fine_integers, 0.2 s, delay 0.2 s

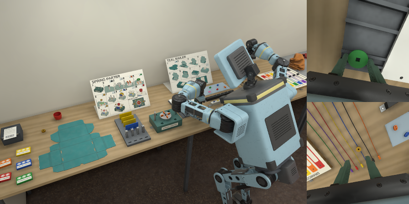R 533 -571 979, 0 0 -100, 48 88 0, 40. L 498 45 828, 0 1 -100, 98 -22 0, 50. Base. Camera -563 1241 2002, 66 -48 -58, -59 -80 -1
53269,-57131,97929,-7708,-30424,18,3978,49753,4489,82754,-24440,-19637,-100,5025,0,0,0

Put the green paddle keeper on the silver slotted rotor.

53263,-57135,97958,-7707,-30424,17,3978,49921,6058,89491,-24442,-19639,-101,3581,-1,5,0
